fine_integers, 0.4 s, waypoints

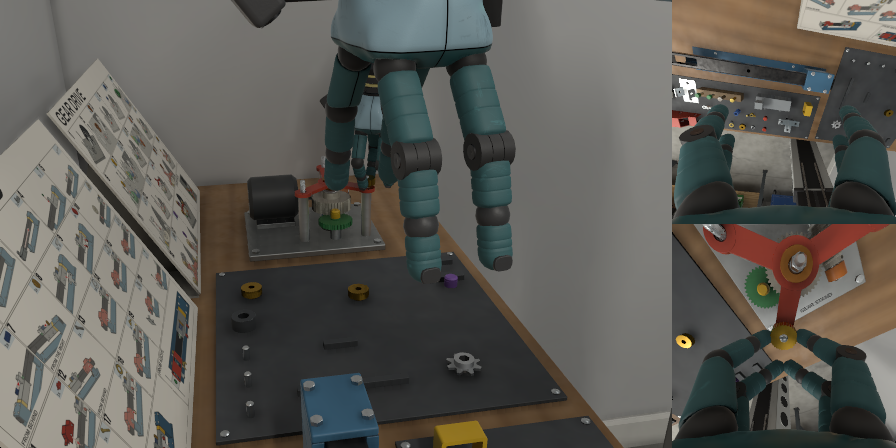R 279 -413 958, 0 0 -100, -62 -79 0, 22, tips 18 -19 131, 19 19 131, -19 7 127, -19 -7 127. L 489 163 1156, 0 0 -100, 0 -100 0, 112, tips 19 66 131, 19 -66 131, -19 -66 131, -19 66 131. Base. Camera 627 473 1286, -28 -88 -39, -95 31 -2
27856,-41297,95792,29683,-10216,10,2189,1813,-1907,13051,1857,1902,13099,-1857,658,12704,-1857,-722,12690,48913,16258,115594,-31407,0,32,11170,1856,6612,13103,1857,-6614,13101,-1857,-6613,13101,-1857,6616,13100,0,0,0

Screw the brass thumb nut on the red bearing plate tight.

27802,-41340,95838,29844,-9765,1,775,1868,-1633,12971,1857,1413,12905,-1857,847,12760,-1857,-898,12746,48883,16267,115604,-31406,-1,28,11170,1856,6612,13103,1857,-6614,13101,-1857,-6613,13101,-1857,6616,13100,-4,0,-3
